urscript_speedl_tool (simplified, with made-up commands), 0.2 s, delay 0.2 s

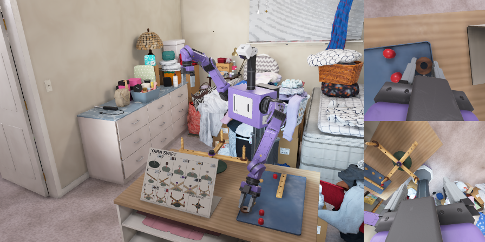R 18 432 1901, 0 100 0, -52 0 86, 94. L 267 930 1209, -33 87 -36, -73 0 68, 41. Base. Camera 1770, -2 34 94, 100 6 0

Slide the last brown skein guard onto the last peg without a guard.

right: speedl(in_tool([0.000, 0.000, 0.000, 0.00, 0.00, 0.00]), a=5)
right: rq_move(0)
left: speedl(in_tool([0.023, 0.213, -0.124, -0.27, -0.01, 0.51]), a=5)
left: rq_move(169)
set_base([0.000, 0.000, 0.00])
